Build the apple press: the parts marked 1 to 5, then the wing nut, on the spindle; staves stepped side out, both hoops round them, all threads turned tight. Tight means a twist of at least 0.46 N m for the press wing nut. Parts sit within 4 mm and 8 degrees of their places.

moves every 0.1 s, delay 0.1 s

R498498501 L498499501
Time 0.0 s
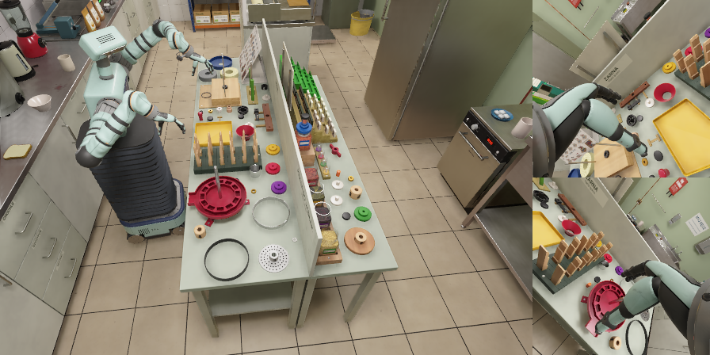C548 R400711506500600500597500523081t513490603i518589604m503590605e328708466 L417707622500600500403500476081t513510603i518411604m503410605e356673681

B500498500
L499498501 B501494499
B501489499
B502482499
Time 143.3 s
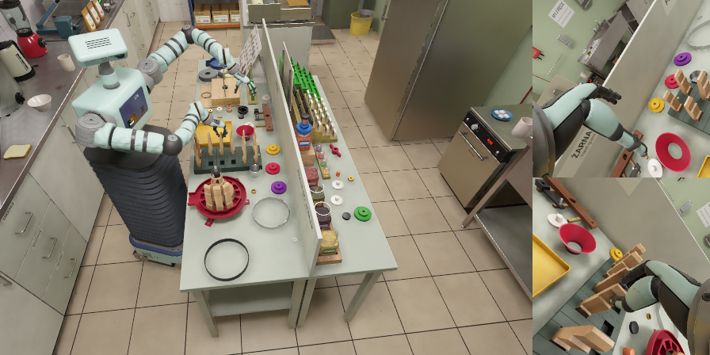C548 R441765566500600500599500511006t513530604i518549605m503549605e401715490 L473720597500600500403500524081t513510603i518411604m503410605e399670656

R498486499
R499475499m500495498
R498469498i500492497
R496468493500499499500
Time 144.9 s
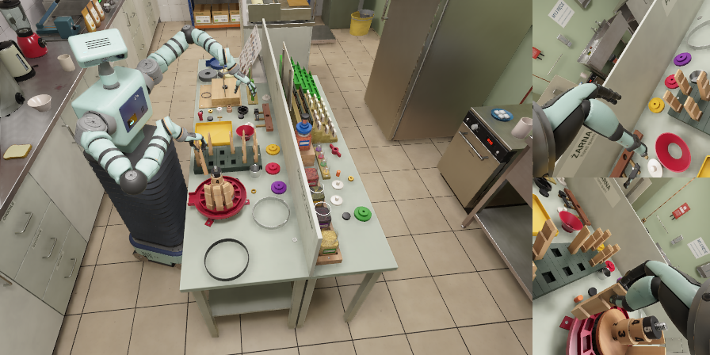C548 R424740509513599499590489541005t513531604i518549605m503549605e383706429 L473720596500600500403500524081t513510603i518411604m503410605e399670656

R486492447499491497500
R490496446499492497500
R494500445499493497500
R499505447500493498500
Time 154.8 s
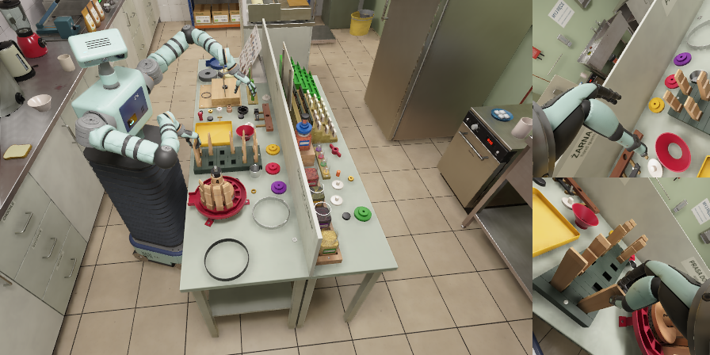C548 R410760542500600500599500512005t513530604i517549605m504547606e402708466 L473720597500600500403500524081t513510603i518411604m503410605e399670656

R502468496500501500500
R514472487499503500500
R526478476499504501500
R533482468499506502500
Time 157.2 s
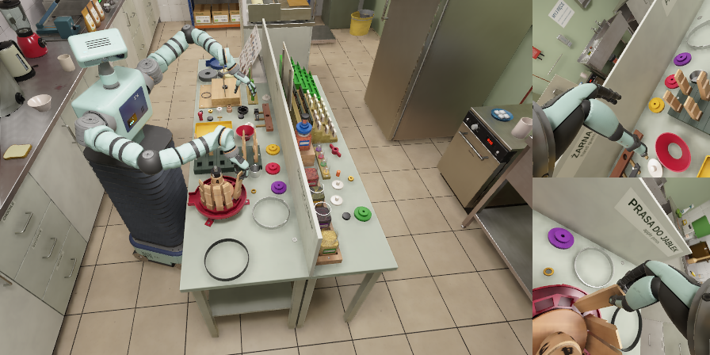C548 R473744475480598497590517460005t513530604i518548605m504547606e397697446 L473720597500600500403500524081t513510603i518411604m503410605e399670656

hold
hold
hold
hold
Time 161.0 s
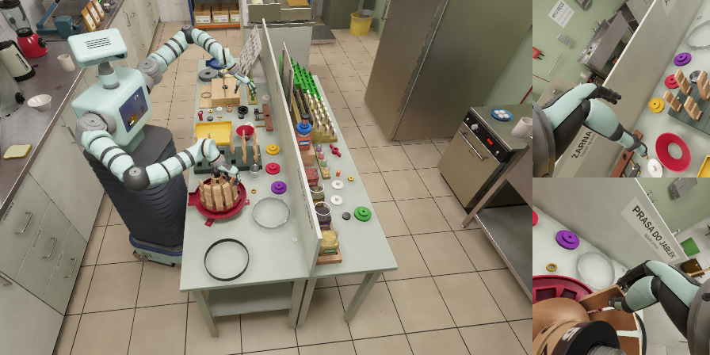C548 R465753473498600495596500473015t513525605i518553605m504552606e386704432 L473720596500600500403500524081t513510603i518411604m503410605e399670656

Rt500500499i499500500m500501499
hold
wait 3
R499487501t500498500i500502500m500502500
R498476504t500497500i500504500m500504500
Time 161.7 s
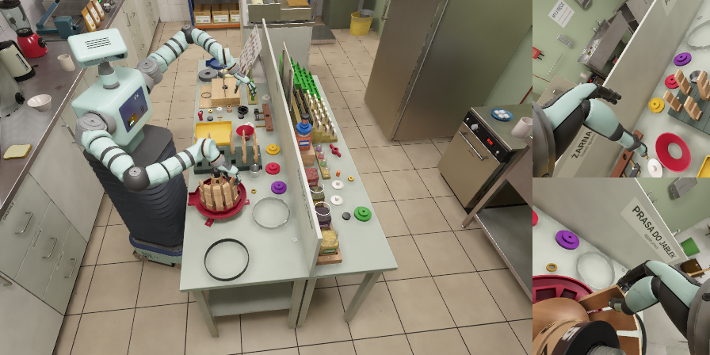C548 R465751473499600495596500473016t513525604i517553605m504553605e386703432 L473720596500600500403500524081t513510603i518411604m503410605e399670656

R493476516500499500500
R489481530500497500500m500502500
R486490541501496500500
R484498546501496500500
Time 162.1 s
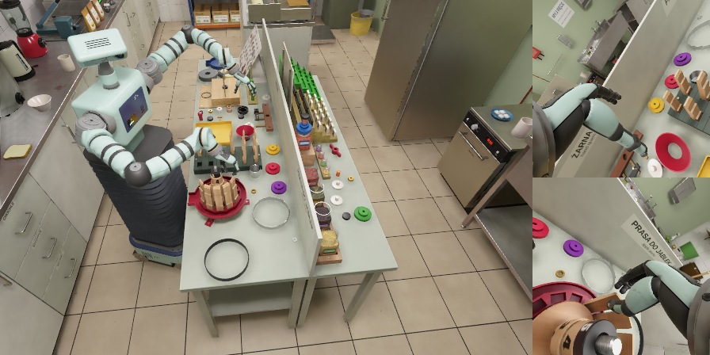C548 R461743485499600495597500477022t513522604i517557605m504557605e389699435 L473719596500600500403500524081t513510603i518411604m503410605e399670656

R483502548501495500500
R482503548501494500500
R480503547501493500500
R479502546501493500500
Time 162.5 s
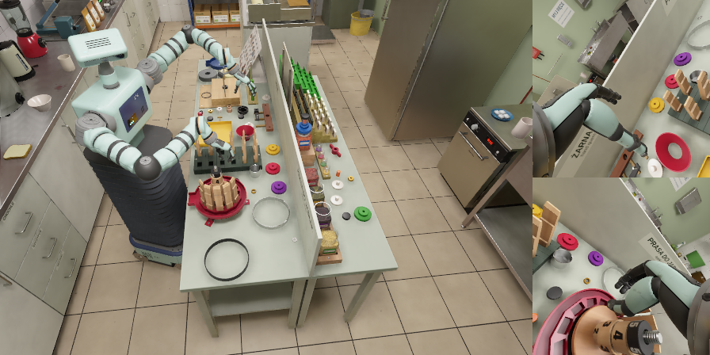C548 R453745506499600496599500485022t513522604i517557605m504557605e395701444 L473720597500600500403500524081t513510603i518411604m503410605e399670656

R478501545501494500500
R476502544502494500500
R476503544502493500500
R477504545501493500500
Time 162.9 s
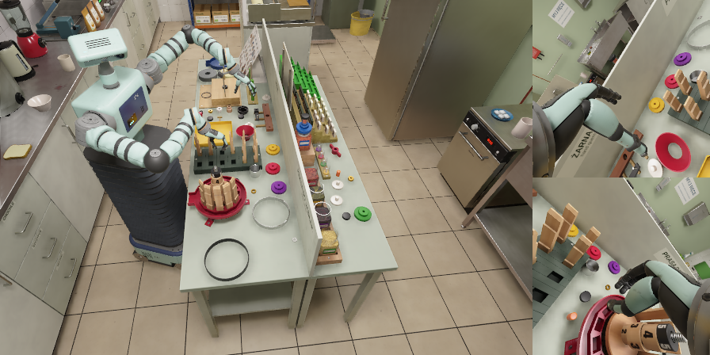C548 R443747526500600497600500495022t513522604i517557605m504557605e400702455 L473720597500600500403500524081t513510603i518411604m503410605e399670656

R478504545501494500500
R479504545501494500500
R479505545501494500500
R479505545502494500500
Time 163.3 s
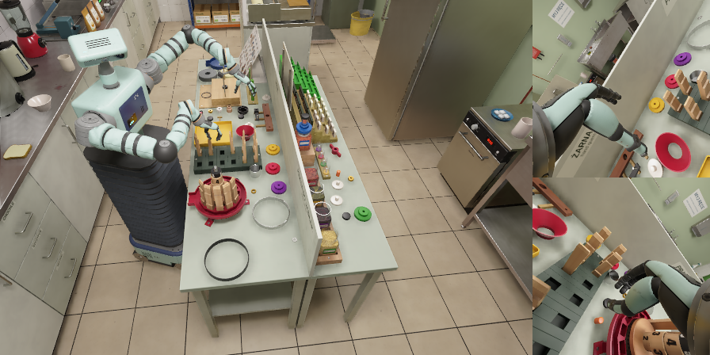C548 R434749546500600498600500504022t513522604i517557605m504557605e404703471 L473720597500600500403500524081t513510603i518411604m503410605e399670656

R480506542502495500500
R481508537501496500500
R486509526501497500500
R491508515501498500500
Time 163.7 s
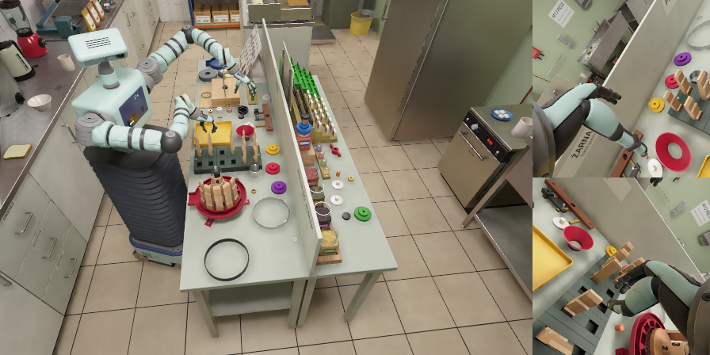C548 R426753562500600499599500510022t513522604i517557605m504557605e404706485 L473720597500600500403500524081t513510603i518411604m503410605e399670656

R495505506
R498501501
hold
hold
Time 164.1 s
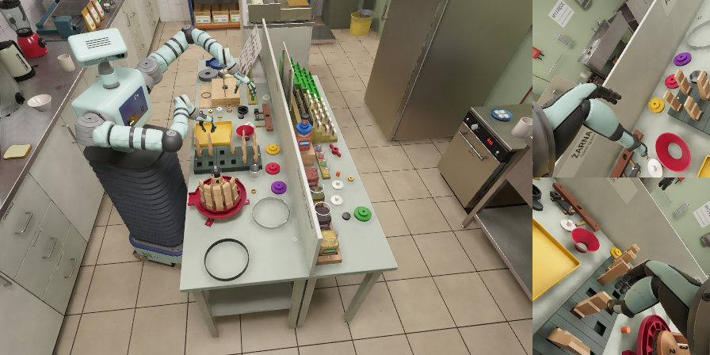C548 R425755564500600500599500511022t513522604i517557605m504557605e404707486 L473720596500600500403500524081t513510603i518411604m503410605e399670656

hold
R499508500
R498518500t500502500i500497500m500497500
R498521499t500504500i500495500m500495500
R499519498i500494500
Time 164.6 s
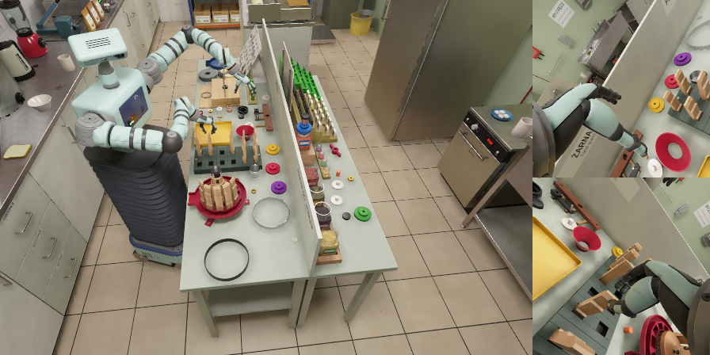C548 R425761565500600500599500511020t513523604i517556605m504555605e403711487 L473720597500600500403500524081t513510603i518411604m503410605e399670656

R499511499500499500500t500504500i500494500m500495500
Ri500494500m500495500
Rt500503501i500494500m500495500
Rt500503501i500494500m500495500
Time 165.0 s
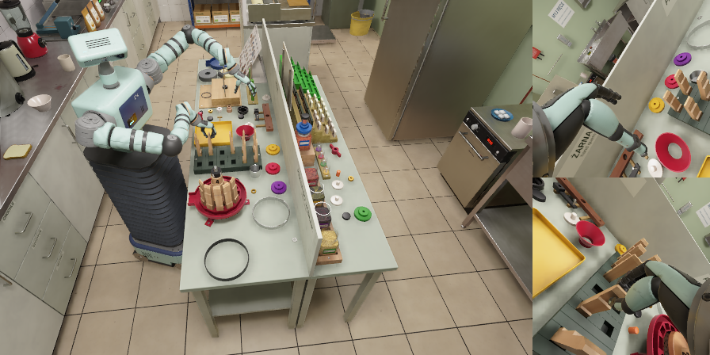C548 R425765564500600500599500512010t513527604i517549606m504549605e402713487 L473720596500600500403500524081t513510603i518411604m503410605e399670656

Rt500499500i500498500m500495500
Rt500504499i500496499m500499500
Rt501510497i500494498m500499499
Rt501516495i499492496m500498498
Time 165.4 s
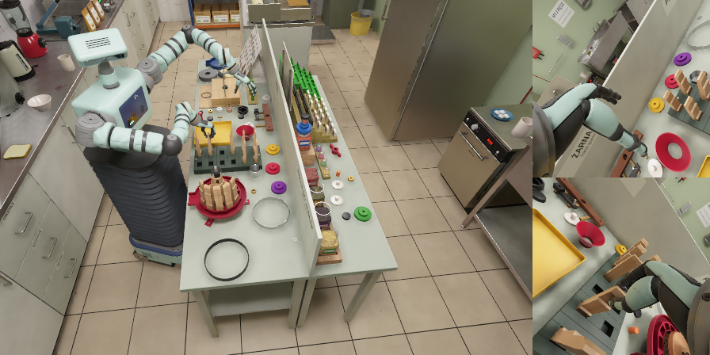C548 R425765565500600500599500512008t513526605i518546606m504546606e402713487 L473720597500600500403500524081t513510603i518411604m503410605e399670656

R499497499t501516495i499491496m500496498
R499488499i499489496m500494498
R498478499
R498471499m500495497
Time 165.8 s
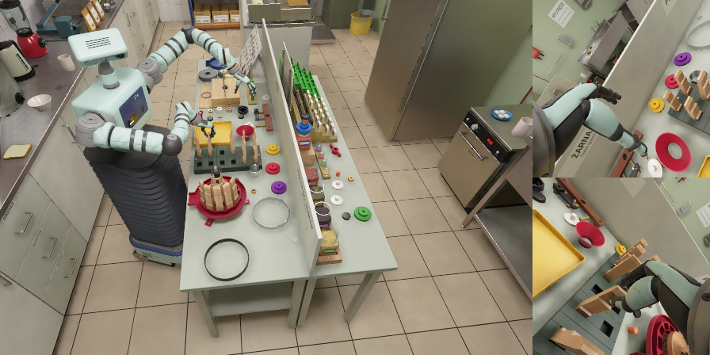C548 R425762564500600500599500512006t513528605i517546606m503547606e403711486 L473720597500600500403500524081t513510603i518411604m503410605e399670656

R498469497
R497474484501500499500
R497481468
R497486456501500498500
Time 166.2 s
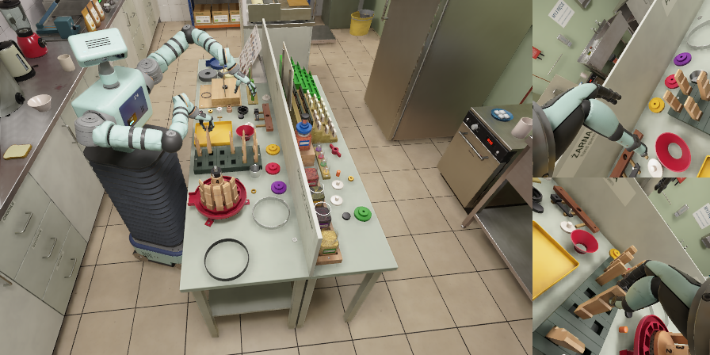C548 R425750560501600501599499512006t513528605i518546606m503547605e404705479 L473720597500600500403500524081t513510603i518411604m503410605e399670656

R496489450501500498500
R495491449502501498500
R495492449502501498500
R495492450501500498500
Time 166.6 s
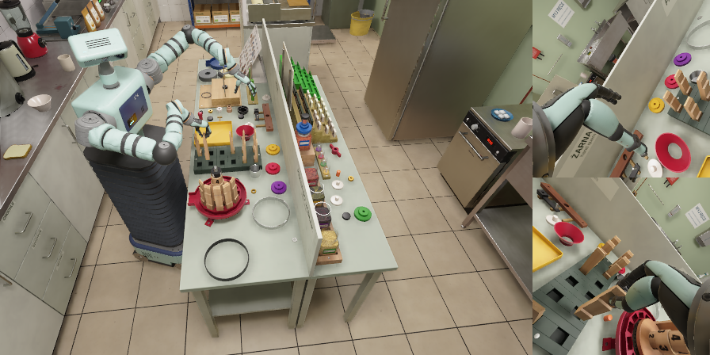C548 R424746539504600504599495512005t513528605i518546606m503547605e400703456 L473720596500600500403500524081t513510603i518411604m503410605e399670656

R494492450501500497500
R493493449502500497500
R492494449502500497500
R492495449502500498500
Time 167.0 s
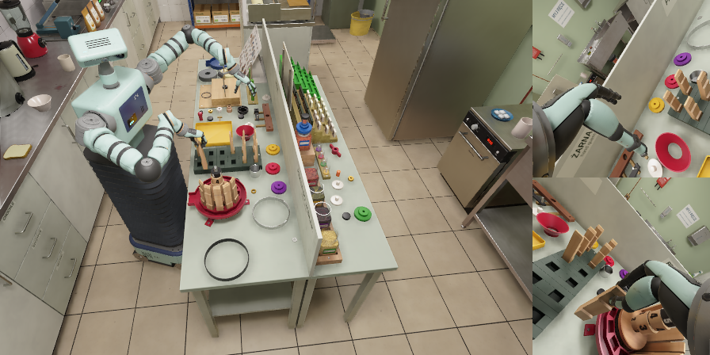C548 R423743517508599507599491512005t513528605i518546606m503547605e387703433 L473720597500600500403500524081t513510603i518411604m503410605e399670656

R492494450502501498500
R492494450502501497500
R492495450501500497500
R494497450501500498500
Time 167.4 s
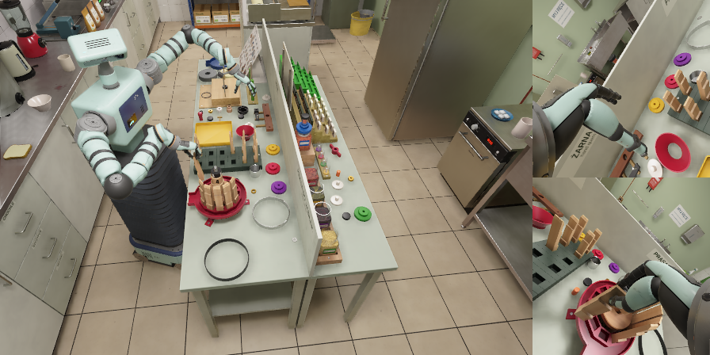C548 R420741495513599511598486511005t513528605i518546606m503547605e364699415 L473720596500600500403500524081t513510603i518411604m503410605e399670656

R496499452502500498500
R499503460
R502507471501500499500
R504507484500501499500
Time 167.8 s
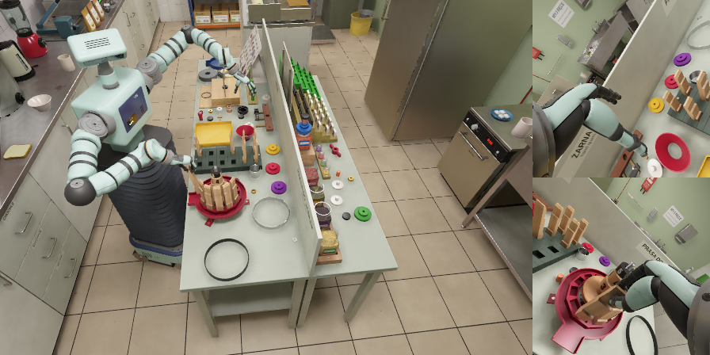C548 R420742476515598513598484511005t513528605i518546606m503547605e346693408 L473719596500600500403500524081t513510603i518411604m503410605e399670656

R503504494
R501501499
hold
hold
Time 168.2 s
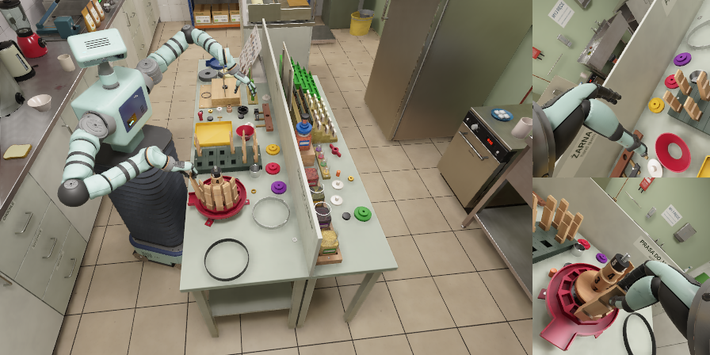C548 R421744473516598513598483510005t513528605i518546606m503547605e345694407 L473720596500600500403500524081t513510603i518411604m503410605e399670656

hold
hold
hold
hold
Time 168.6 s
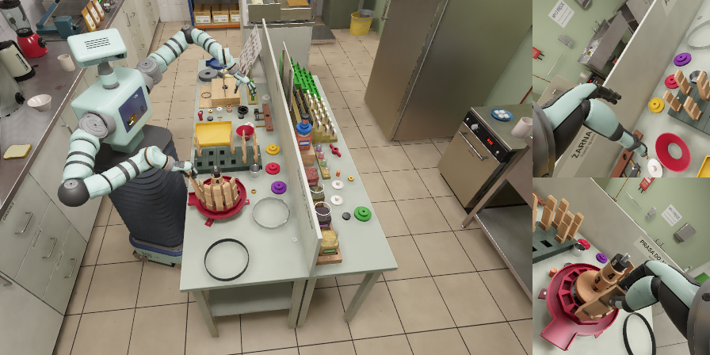C548 R421744473516598513598483510005t513528605i518546606m503547605e345694407 L473720596500600500403500524081t513510603i518411604m503410605e399670656

hold
R499499501
R499499502
R499498501
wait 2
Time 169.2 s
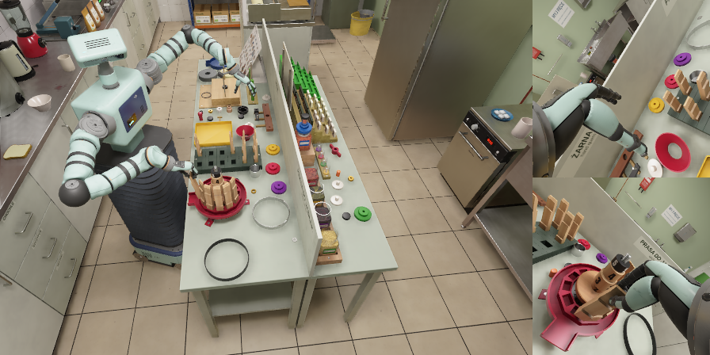C548 R421744474516598513598483510005t513528605i518546606m503547605e345694408 L473720596500600500403500524081t513510603i518411604m503410605e399670656

hold
R500500501502500499500t502515495i499489495m501496499
R501501503504501499500
R501501503504502499500
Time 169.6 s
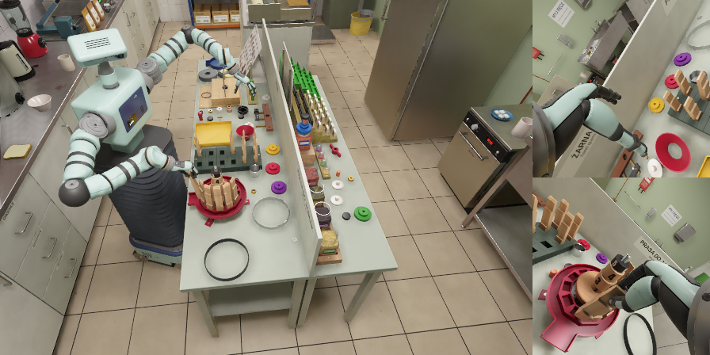C548 R421745474516598514598482509006t513528605i517546606m504547605e345695408 L473720596500600500403500524081t513510603i518411604m503410605e399670656

R501501502503501499500
R500502501
R499503501
R499502500
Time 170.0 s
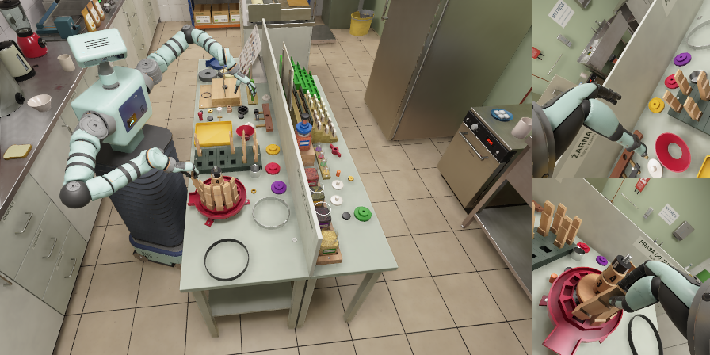C548 R422746475517597518598481507006t513528605i517546606m504547606e345697408 L473720596500600500403500524081t513510603i518411604m503410605e399670656

R499502499
R497501498
R496500497
R496499497499501501500
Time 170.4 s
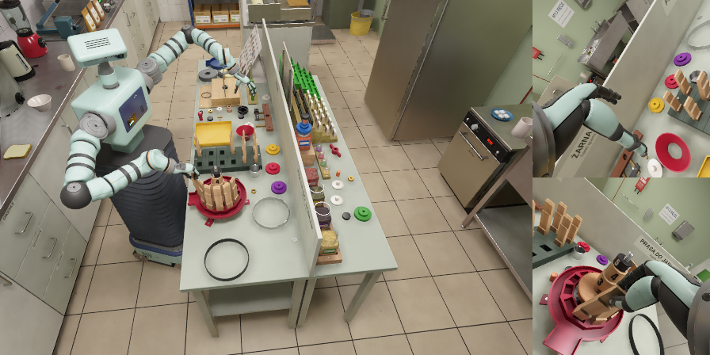C548 R422747474517597518598481507006t513528605i517546606m504547606e344697407 L473720596500600500403500524081t513510603i518411604m503410605e399670656

R497500500497501501500
R502502509493500503500
R508503516490500506500
R512504514492500508500
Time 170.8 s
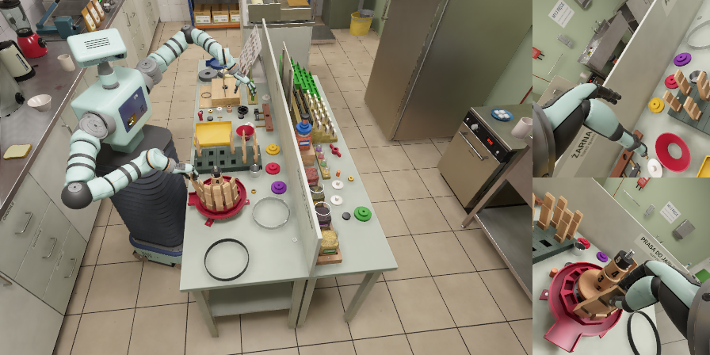C548 R421748475515598512598484508005t513528605i517546606m504547606e348698408 L473719596500600500403500524081t513510603i518411604m503410605e399670656

R514508508496500509500
R512510503499500507500
R507509502500500505500
R502506501
